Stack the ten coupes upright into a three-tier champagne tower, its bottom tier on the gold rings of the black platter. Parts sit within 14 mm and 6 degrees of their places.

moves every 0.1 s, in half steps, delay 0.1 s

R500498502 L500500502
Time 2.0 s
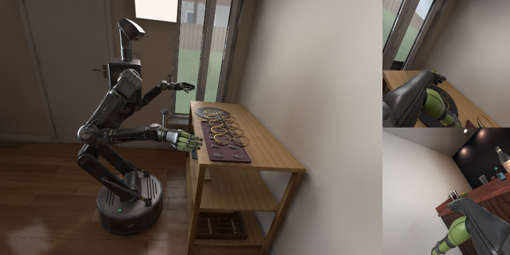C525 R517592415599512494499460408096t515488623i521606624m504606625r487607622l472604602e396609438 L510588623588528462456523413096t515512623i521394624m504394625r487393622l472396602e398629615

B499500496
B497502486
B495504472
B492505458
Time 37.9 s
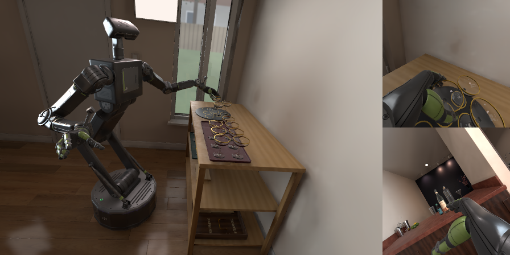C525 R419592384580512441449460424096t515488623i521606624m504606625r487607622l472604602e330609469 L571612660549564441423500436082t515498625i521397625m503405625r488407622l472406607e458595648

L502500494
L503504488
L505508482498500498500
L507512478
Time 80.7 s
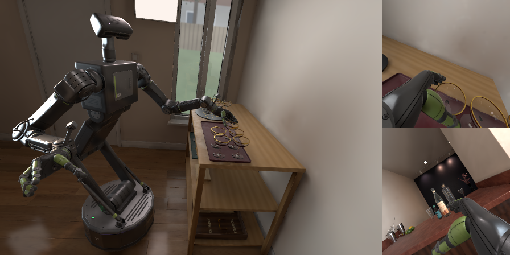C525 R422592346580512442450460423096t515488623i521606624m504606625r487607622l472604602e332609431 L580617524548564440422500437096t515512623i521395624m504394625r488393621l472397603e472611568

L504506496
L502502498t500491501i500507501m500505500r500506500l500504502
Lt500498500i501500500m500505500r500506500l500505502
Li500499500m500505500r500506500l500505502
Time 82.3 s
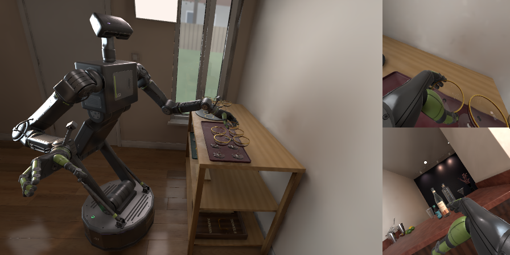C525 R422592346580512442450460423096t515488623i521606624m504606625r487607622l472604602e332609431 L581619522548564441422500437081t515499624i522399626m503407625r488409621l473410609e472611566

L498480510
L497466516500498498500
L493458524500494498500e503492518
L484464541500484500500i498512502m501512499
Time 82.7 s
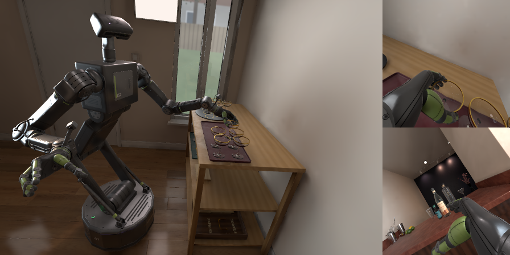C525 R422592346580512442450460423096t515488623i521606624m504606625r487607622l472604602e332609431 L581617523549564441423499436079t515498624i522402626m503407625r488410621l473412609e473611567

L479470557500476500500
L475478563500470500500
L473482565500466500500
L475488561498464500500
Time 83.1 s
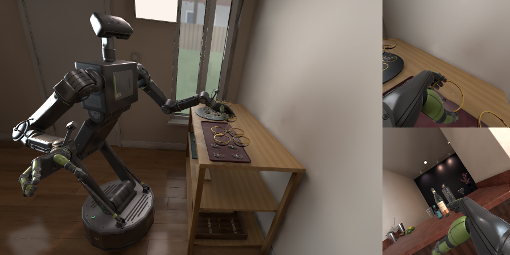C525 R422592346580512442450460423096t515488623i521606624m504606625r487607622l472604602e332609431 L577609535558564450435500424079t515498624i522401626m503407625r488410621l473412609e470612570

L477492557498464500500
L478492553500462500500
L478492551500462500500e498504492
L480494549500464502500
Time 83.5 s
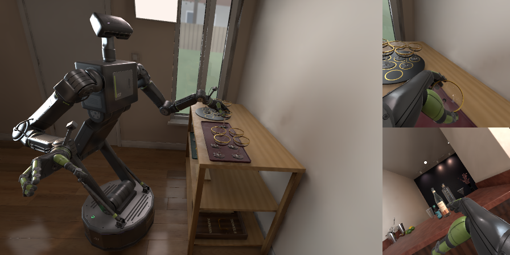C525 R422592346580512442450460423096t515488623i521606624m504606625r487607622l472604602e332609431 L573607548570563467457500410079t515498624i522400625m503407625r488410621l473412609e468615569

L482496549500464502500
L482496547500462500500
L482496545500464500500i498515502m502512499
L484496545500464500500
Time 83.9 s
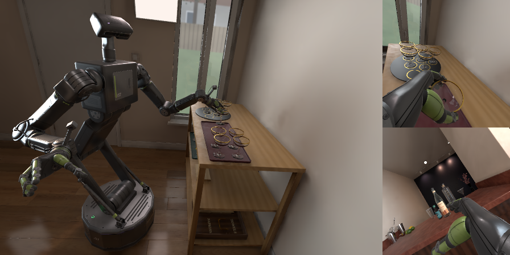C525 R422592346580512442450460423096t515488623i521606624m504606625r487607622l472604602e332609431 L569606559576564487484499401079t515498624i522400625m503407625r488410621l473412609e468615567

L484496545500464500500
L484498545500464500500
L484500545500462502500e516488493
L484498545500462502500
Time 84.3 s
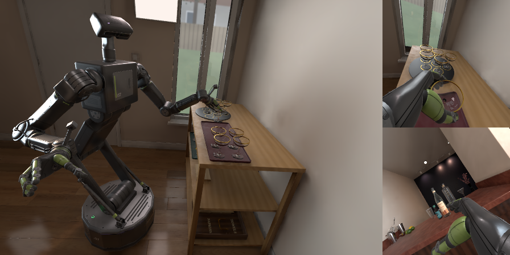C525 R422592346580512442450460423096t515488623i521606624m504606625r487607622l472604602e332609431 L565606569577563508511499401079t515498624i521401625m503407625r488410621l473412609e470614564

L486498547500464500500
L486500547500464500500
L484500547500464500500e517486483
L484500549498464500500e517486475
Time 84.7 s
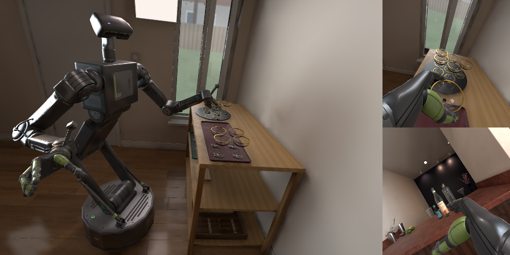C525 R422592346580512442450460423096t515488623i521606624m504606625r487607622l472604602e332609431 L563606579573564526534499406079t515498624i521401625m503407625r488410621l473411609e473611562

L484502551498464500500e517484471
L484502553500462500500e519480477
L484504555500462502500t500475499m503512499e521478481
L485506561500464502500e524474489
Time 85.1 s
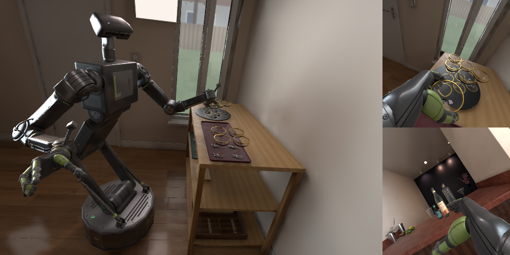C525 R422592346580512442450460423096t515488623i521606624m504606625r487607622l472604602e332609431 L559607591561564547561499421079t515498624i521401625m503407625r488410621l473411609e477608557

L483508563500464500500e522472501
L483510567500466500500e522472503
L483514565500470500500e520474509
L486512551500478500500e515480513
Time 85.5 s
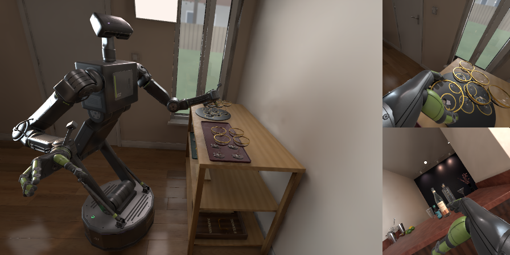C525 R422592346580512442450460423096t515488623i521606624m504606625r487607622l472604602e332609431 L555609606546564561580500440079t515498624i522401625m504407625r488410621l473411609e482602556

L492506534500486500500
L495502516
hold
L498498500
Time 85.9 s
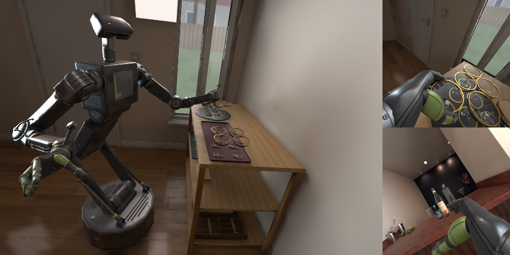C525 R422592347580512442450460423096t515488623i521606624m504606625r487607622l472604602e332609431 L553611614539564566586500450079t514498624i522401625m504407625r488410621l473411609e484598559

hold
hold
L502500506
L504504510
L509508516502500502500
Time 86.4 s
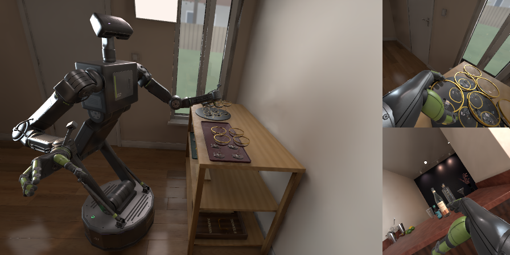C525 R422592346580512442450460423096t515488623i521606624m504606625r487607622l472604602e332609431 L553612614539564566586500449079t514498624i522401625m504407625r488410621l473411609e484598559

L511512520504500504500t502475499i497515502
L509514516
L504516510502500500500
L500512504
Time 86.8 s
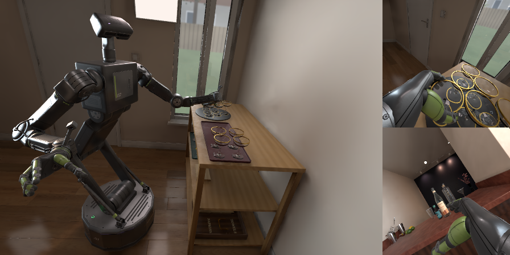C525 R422592347580512442450460423096t515488623i521606624m504606625r487607622l472604602e332609431 L555615618538564567586502450079t515498624i521401625m504407625r488410621l473410609e486596561

L498508502t501481500i498511501m501509499
L498504500t500494501i499504501m501503500l500499500
L498504500t500501500i500498500m500499500r500499500
Lt499503500i500499501m500497500r500496500l500497499
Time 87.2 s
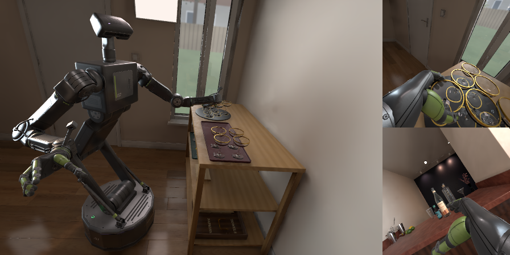C525 R422592346580512442450460423096t515488623i521606624m504606625r487607622l472604602e332609431 L556617618538563568586502450080t516499624i521401625m504407625r488410621l473410609e486596561

Lt499504500i500496500m500494500r500494500l500496498
Lt499513498i499496499m500487500r500487500l500490496
Lt499513498i499496499m500489500r500490500
Lt499509498i498497499m500493500r500493500
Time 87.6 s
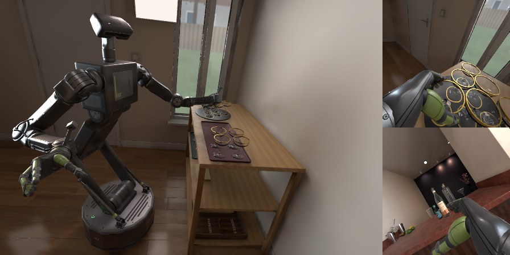C525 R422592346580512442450460423096t515488623i521606624m504606625r487607622l472604602e332609431 L556617618538563568586502450090t516504624i522396625m504403626r488405621l473408608e486596561

Lt500502500r500495500l499493496
L498496498t500498501i500501500l499494497
L494490492
L487480483
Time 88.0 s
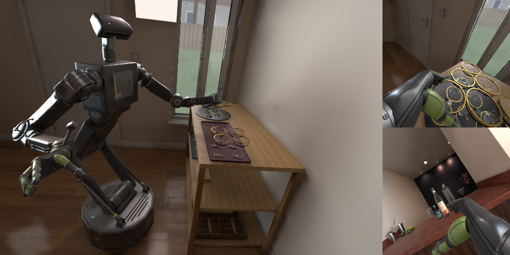C525 R422592346580512442450460423096t515488623i521606624m504606625r487607622l472604602e332609431 L555617618538563567586502450096t515514622i520393624m504393626r488394622l473399604e486596561

L478464465500502500500
L472452447500506500500e480528457
L469452431500516500500e468540447
L470458421500526500500
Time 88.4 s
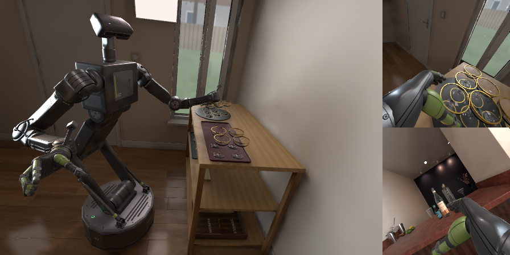C525 R422592347580512442450460423096t515488623i521606624m504606625r487607622l472604602e332609431 L552612612539564567586502448096t515512623i521395624m504393626r488393622l472396602e483601556

L476470419500534500500
L483480425500538500500
L487488431500538500500
L491490434500536498500e461534490
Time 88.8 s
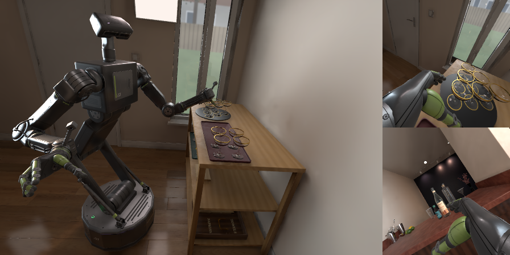C525 R422592346580512442450460423096t515488623i521606624m504606625r487607622l472604602e332609431 L547604593554564555570502429096t515512623i521394624m504393626r488393622l472396602e473611547

L493494438500536498500e464530498
L493496442500538500500
L493496442500538500500
L493496444500538500500
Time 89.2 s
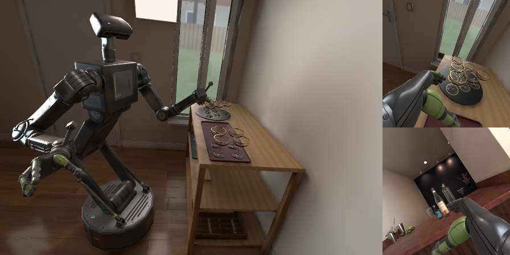C525 R422592346580512442450460423096t515488623i521606624m504606625r487607622l472604602e332609431 L546603578567564538548502412096t515512623i521394624m504393626r488393622l472396602e465617545

L494498446500536500500
L496498446500536498500
L498500446498538498500
L498500448498538500500e474516511
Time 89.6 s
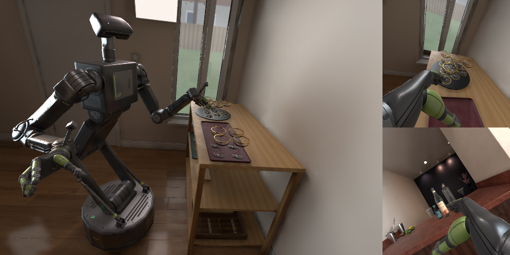C525 R422592346580512442450460423096t515488623i521606624m504606625r487607622l472604602e332609431 L545602565575563518522501403096t515512623i521394624m504393626r488393622l472396602e457622543

L498500448500538500500e483514533
L498500448500538500500e492510552
L498502446498538500500e499506562
L497502444498538500500e503500564
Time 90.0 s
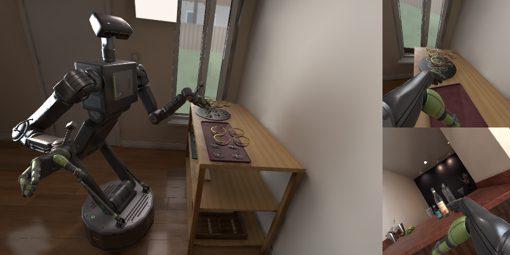C525 R422592346580512442450460423096t515488623i521606624m504606625r487607622l472604602e332609431 L544602552577563496494501400096t515512623i521394624m504393626r488393622l472396602e453624549

L497502442500538500500e507496562
L499502442500538500500e506496546
L499504438498538500500e499500524
L499504434498538500500e496502508
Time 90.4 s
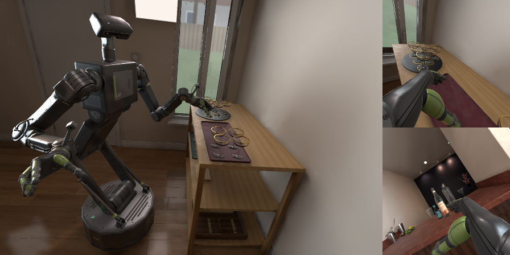C525 R422592346580512442450460423096t515488623i521606624m504606625r487607622l472604602e332609431 L543603538573563474466501406096t515512623i521394624m504393626r488393622l472396602e455624561

L499504428498538498500e498502500
L501506424500536498500e502500498
L500506420500534500500e510494502
L501506424500530500500e514490499
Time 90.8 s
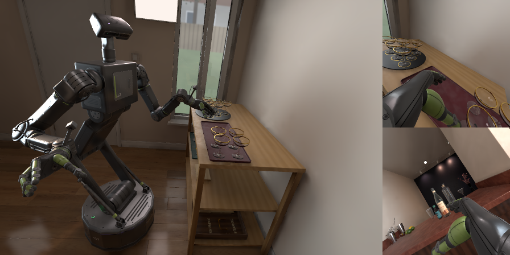C525 R422592346580512442450460423096t515488623i521606624m504606625r487607622l472604602e332609431 L543604522563563455442500419096t515512623i521394624m504393626r488393622l472396602e454624562

L501506442498522500500e510494496
L502504464498512500500
L501500484500506500500
hold
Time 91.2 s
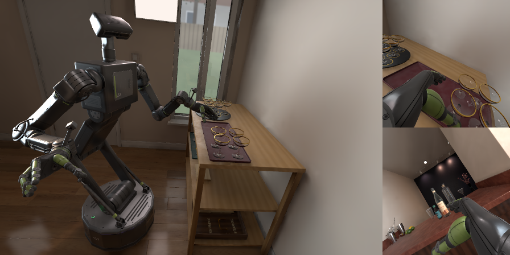C525 R422592346580512442450460423096t515488623i521606624m504606625r487607622l472604602e332609431 L542606508555563445429500429096t515512623i521394624m504393626r488393622l472396602e457623561

hold
hold
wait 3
L500500504
hold
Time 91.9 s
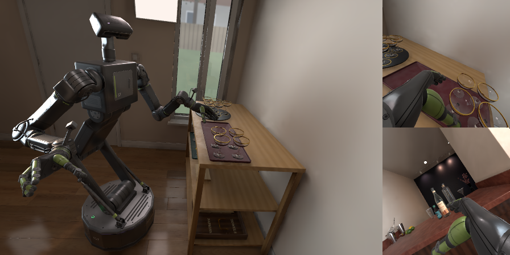C525 R422592346580512442450460423096t515488623i521606624m504606625r487607622l472604602e332609431 L542606508554563444428500430096t515512623i521394624m504393626r488393622l472396602e457623561

hold
hold
L506504496
L513510487
L523520475e512494489
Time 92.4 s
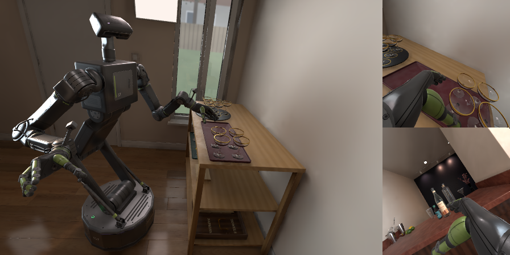C525 R422592346580512442450460423096t515488623i521606624m504606625r487607622l472604602e332609431 L543606507554563444428500430096t515512623i521394624m504393626r488393622l472396602e457623561

L531530467e522488499
L535536468e522488497
L533534470498500500500e515492487
L527528473e516490491
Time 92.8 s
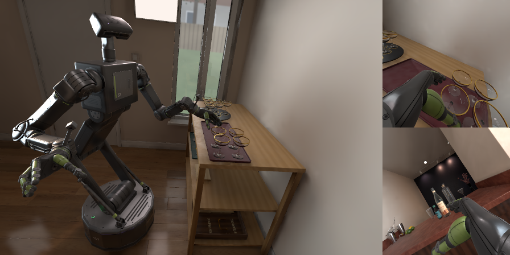C525 R422592346580512442450460423096t515488623i521606624m504606625r487607622l472604602e332609431 L550613500554563444428500430096t515512623i521394624m504393626r488393622l472396602e460621559

L521522479e520486501
L515518487e516490501
L512512491t500495502i500508502m500505500r500505500l500503502e508496496
L506506496i500510502e502498494
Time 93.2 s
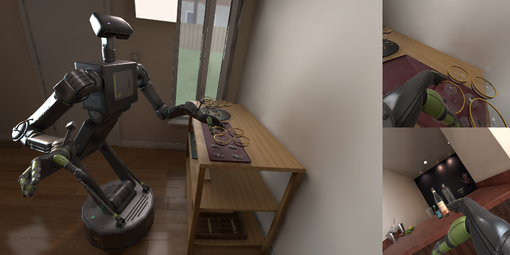C525 R422592346580512442450460423096t515488623i521606624m504606625r487607622l472604602e332609431 L554618495554563444428500430096t515512623i521395624m504393626r488393622l472396602e464619558

Lt500496501i500509501r500505500l500503502e500498496
L500500502i500501500m500504500r500505500l500504502
Li500498500m500504500r500505500
Lm500504499r500505500l500503502
Lm500504499r500505500
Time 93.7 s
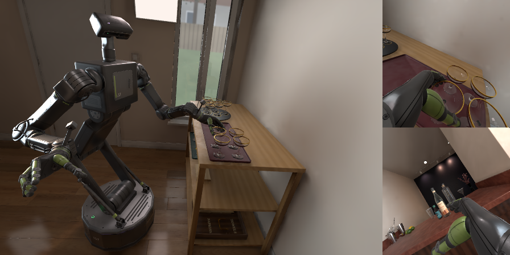C525 R422592346580512442450460423096t515488623i521606624m504606625r487607622l472604602e332609431 L555619495554562444428500430093t515508624i521401625m504400626r488401622l472401605e464619558

Lm500505500r500505500l500502501
Lm500506500r500505500l500505502
Lm500506500r500505500l500505502
Lm500505500r499505500l500505502
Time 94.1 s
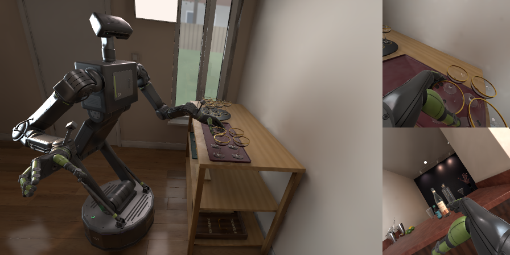C525 R422592346580512442450460423096t515488623i521606624m504606625r487607622l472604602e332609431 L555619495554562444428500430090t515508624i521400625m504406625r488407622l472405607e464619558

Lm500501500r499505500l500506501
Lt500489502i500505501m500502500r500499500l500498499
Lt500479503i500510502m500504500
Lt500472502i499514502m500507500
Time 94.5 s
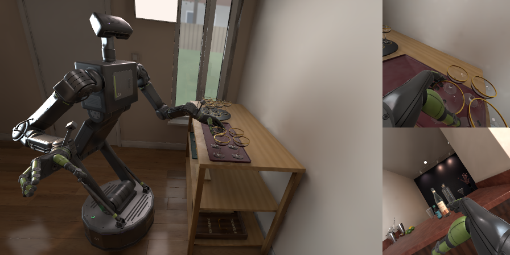C525 R422592346580512442450460423096t515488623i521606624m504606625r487607622l472604602e332609431 L555619495554563444428500430088t516507624i521400625m504409625r487413622l473413609e464619558

L500498502m500508500
L496490504500498500500t500477501i499515502m501510499
L492478508r500501500l500501501
L489460515
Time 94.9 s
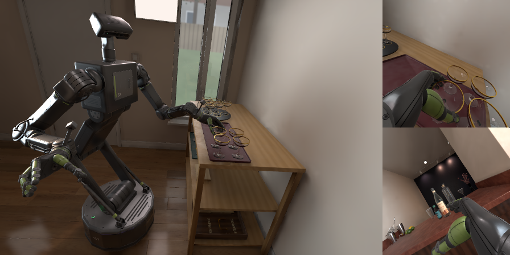C525 R422592346580512442450460423096t515488623i521606624m504606625r487607622l472604602e332609431 L554618495554563444429500430082t515502625i521402626m503408625r488410621l473408608e464619557

L489446525500498500500
L492440546500496500500e515488523
L495440568500494500500e516488537
L500446588500492500500e510488548
